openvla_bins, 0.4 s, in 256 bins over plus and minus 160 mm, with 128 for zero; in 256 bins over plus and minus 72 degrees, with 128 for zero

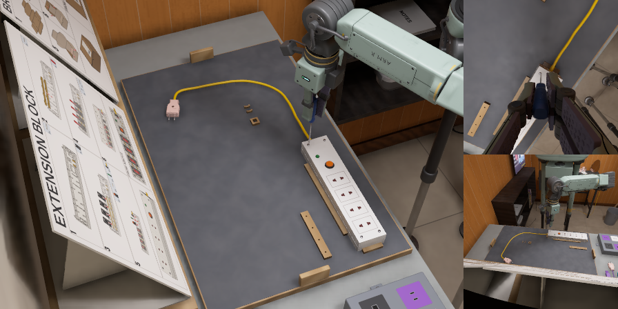R 162 -92 1341, -2 62 79, 63 -60 49, 14. Base. Camera 1124, -2 -65 -76

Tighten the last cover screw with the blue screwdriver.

128 129 128 126 72 62 11 128 128 128
